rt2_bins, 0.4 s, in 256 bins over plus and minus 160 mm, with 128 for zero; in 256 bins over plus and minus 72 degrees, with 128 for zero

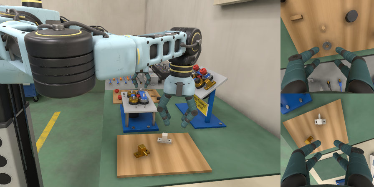R 496 -289 136, 1 1 -100, 94 -35 0, 31, tips 19 -23 131, 19 24 131, -19 23 131, -19 -23 131. L 498 329 46, 0 0 -100, -98 20 0, 39, tips 19 28 131, 19 -27 131, -19 -28 131, -19 28 131. Base. Camera 308 -759 392, 16 93 -34, 99 -16 3

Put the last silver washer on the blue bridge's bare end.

0 128 128 128 128 128 128 185 128 128 128 128 128 128 128 128 128 128 128 128 128 128 112 127 128 129 210 128 118 128 128 138 128 128 138 128 128 118 128 128 128 128
